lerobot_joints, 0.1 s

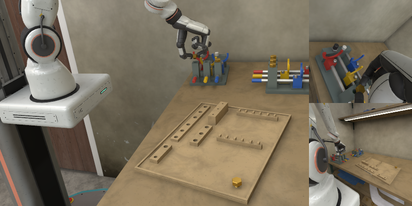R joints -45 14 124 -43 9 45, 460 399 112, 0 -1 -100, 80 60 0, 6, tips 25 46 154, 25 83 156, 9 64 89, -14 61 80, -31 59 72. Torso joints 546. Base. Camera 798 -847 541, -36 83 -42, 93 34 -13
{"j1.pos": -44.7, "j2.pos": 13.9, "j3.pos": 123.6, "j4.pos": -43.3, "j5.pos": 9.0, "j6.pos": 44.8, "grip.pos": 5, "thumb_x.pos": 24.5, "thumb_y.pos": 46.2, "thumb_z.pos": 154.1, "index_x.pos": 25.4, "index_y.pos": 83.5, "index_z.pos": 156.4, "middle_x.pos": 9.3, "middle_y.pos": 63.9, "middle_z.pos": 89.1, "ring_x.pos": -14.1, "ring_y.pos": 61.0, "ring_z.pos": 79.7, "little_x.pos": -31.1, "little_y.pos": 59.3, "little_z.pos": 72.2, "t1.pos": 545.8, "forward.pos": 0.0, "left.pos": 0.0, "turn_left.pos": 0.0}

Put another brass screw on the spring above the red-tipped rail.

{"j1.pos": -44.3, "j2.pos": 15.1, "j3.pos": 123.1, "j4.pos": -38.9, "j5.pos": 7.4, "j6.pos": 40.7, "grip.pos": 0, "thumb_x.pos": 24.7, "thumb_y.pos": 52.3, "thumb_z.pos": 151.7, "index_x.pos": 26.5, "index_y.pos": 77.2, "index_z.pos": 153.6, "middle_x.pos": 9.3, "middle_y.pos": 63.9, "middle_z.pos": 89.0, "ring_x.pos": -14.5, "ring_y.pos": 60.6, "ring_z.pos": 79.8, "little_x.pos": -30.5, "little_y.pos": 59.3, "little_z.pos": 72.2, "t1.pos": 545.8, "forward.pos": 0.2, "left.pos": 0.1, "turn_left.pos": 0.0}
